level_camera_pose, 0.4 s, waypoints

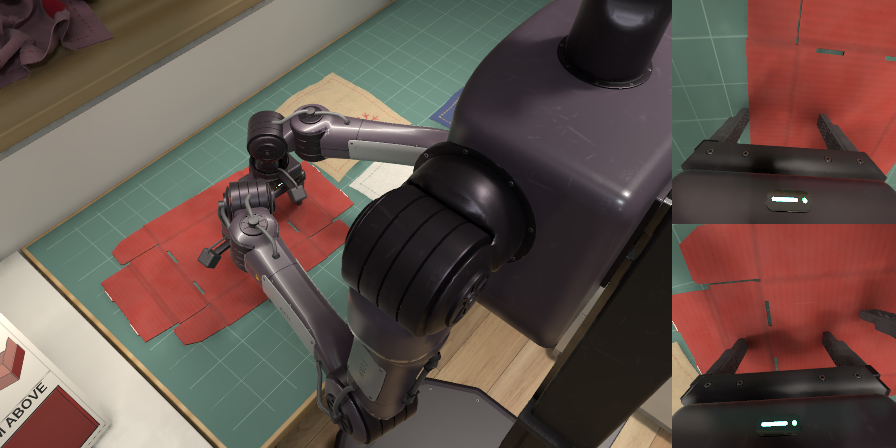R -94 965 768, -1 100 1, -75 0 -66, 110. L -119 964 631, -4 100 3, -66 -5 75, 99. Base. Camera 979, 2 79 61, 100 -3 0
R476741442499600501425500434110 L470741408496600503434495575099 B500500500

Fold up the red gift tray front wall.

R478747441500600499425499434110 L470741408496600504434494575095
